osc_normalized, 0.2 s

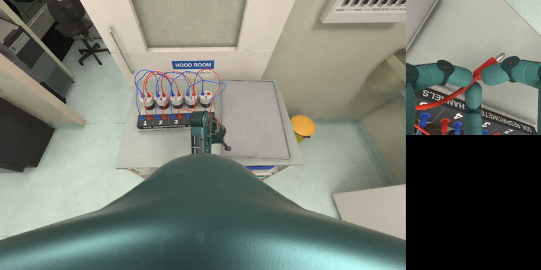R 400 -35 991, 2 11 -99, -14 98 11, 9, tips 0 -10 136, 16 9 134, -9 5 136. Base. Head 0 63. Camera 93 0 1683, 46 0 -89, 0 -100 0

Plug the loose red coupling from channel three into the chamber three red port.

[0.072, -0.044, 0.274, -0.056, -0.209, 0.051, 1.00, 0.000, 0.000, 0.000, 0.000, 0.000, 0.000, 0.000, 0.000, 0.000, 0.000, 0.000, 0.000, 0.000, 0.000]
